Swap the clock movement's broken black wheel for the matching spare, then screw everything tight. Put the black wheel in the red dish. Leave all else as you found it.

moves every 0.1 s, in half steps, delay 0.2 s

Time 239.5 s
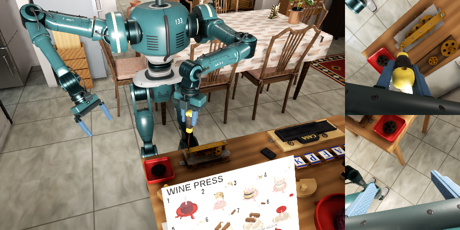C538 R423663440545586476451501413110e360568496 L514648426501600498569498428033e570592477

L499506502501608498500
L500506503500608500500
L503506500502608501500e503500500
L504506501502608501500
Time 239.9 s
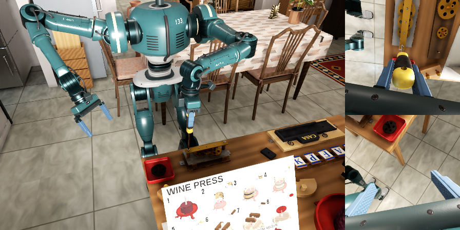C538 R423663440545586476451501413110e360569496 L514648426500600498508498400033e570592477

L499506502501608498500
L499506502501610498500
L503506502500608500500e501498498
L504506501502608501500
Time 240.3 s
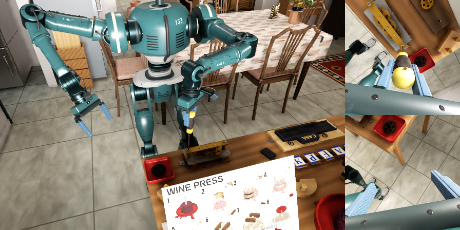C538 R423663440545586476451501413110e360569496 L514648426499600499436499423033e570592477

L504506501502608501500
L500504500501598498500
L500496500501550498500
L500486500501492498500
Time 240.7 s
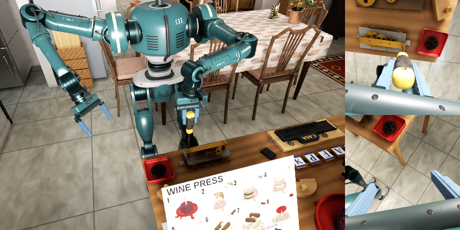C538 R423663440545586476451501413110e360568496 L515648426499600500400499499033e570593477

L502486501500438500500e505488504
L499492502498404499500e504492501
L500498500500388500500e500498503
L497500498500384500500
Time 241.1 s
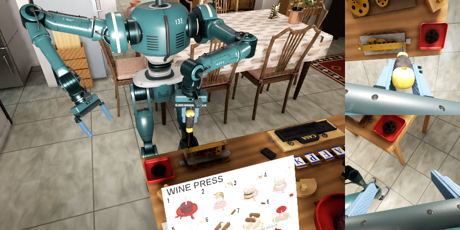C538 R423663439545586476451501413110e360569496 L515646426499600501400499493033e570592477

L498502499500384500500
L497498500498386499500e500496500
L500498500500386500500
L501500498500384500500e500496500
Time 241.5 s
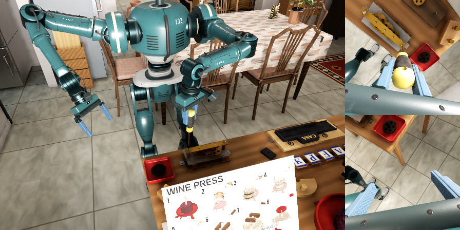C538 R423663439545586476451501413110e360568496 L514646426499600500437499422033e570592477

L501502498500386500500
Re502500501 L499500502498386499500e498494499
R500500500 L500500500500386500500
L501498498500384500500
